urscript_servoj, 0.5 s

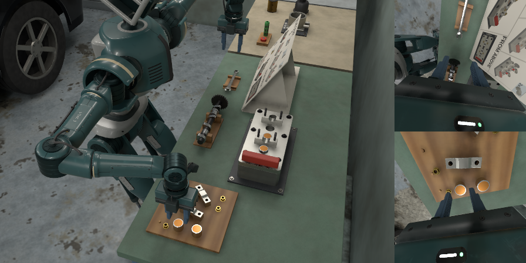R joints 83 91 -90 112 -92 84 -69, 350 -450 907, 0 0 -100, 100 0 0, 41. L joints 145 64 -122 128 -61 92 -32, 316 256 1080, 0 0 -100, 100 0 0, 52. Torso joints 374. Base. Camera 616 -1061 1823, -24 71 -66, 95 32 0
servoj([1.4521, 1.5855, -1.5668, 1.9517, -1.6079, 1.4653, -1.2055]) # right
rq_move(159) # right
servoj([2.5370, 1.1221, -2.1231, 2.2424, -1.0620, 1.6106, -0.5498]) # left
rq_move(136) # left
set_torso([0.374])
set_base([0.000, 0.000, 0.0000])

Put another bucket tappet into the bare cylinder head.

servoj([1.4016, 1.5738, -1.5993, 1.9384, -1.6381, 1.3875, -1.2020]) # right
